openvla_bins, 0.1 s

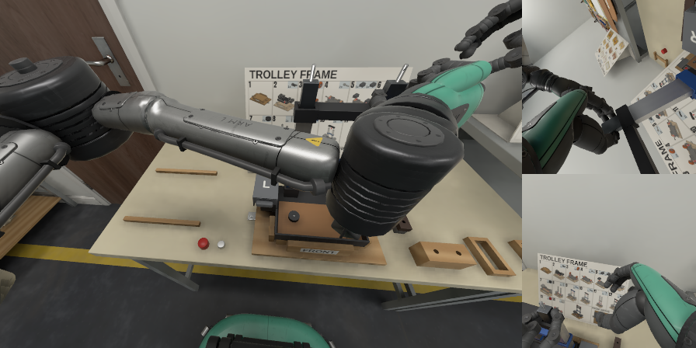R 310 -167 244, -54 39 74, 14 -83 54, 44, tips 15 17 124, 24 76 125, 6 76 125, -10 40 66, -21 39 59. L 194 -116 256, 8 -68 73, -100 -3 8, 19, tips 15 -29 124, 24 -62 126, 7 -63 125, -10 -43 56, -22 -42 51. Base. Head 5 35. Camera 1194, -2 -66 -75

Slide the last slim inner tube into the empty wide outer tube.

128 128 128 128 128 128 117 128 128 128 128 128 128 128 128 128 128 128 128 128 128 128 128 128 128 128 128 128 45 128 131 128 128 126 128 128 127 128 128 128 128 128 128 128 128 128 128 128 128
